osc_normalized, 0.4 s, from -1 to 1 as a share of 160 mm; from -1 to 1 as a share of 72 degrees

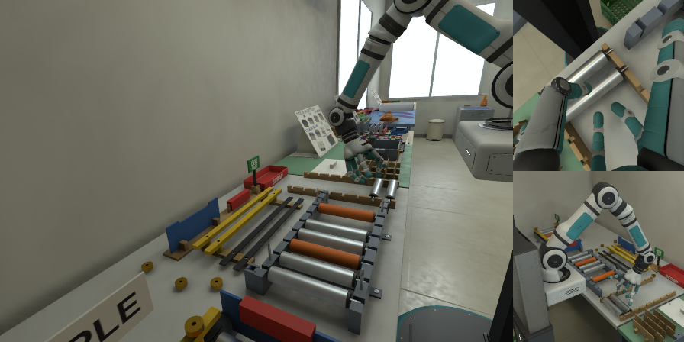R 400 -83 74, -48 19 -86, 87 -4 -50, 43, tips 0 -30 147, 113 -36 129, 18 24 146, -17 24 146, -113 -37 129. Base. Camera 294 873 421, 50 -81 -31, -86 -50 -8

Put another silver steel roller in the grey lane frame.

[-0.005, -0.025, -0.055, 0.007, 0.002, 0.016, 0.45, 0.000, 0.000, 0.000, 0.000, 0.000, 0.000, 0.000, 0.000, 0.000, 0.000, 0.000, 0.000, 0.000, 0.000, 0.000, 0.000, 0.000, 0.000]
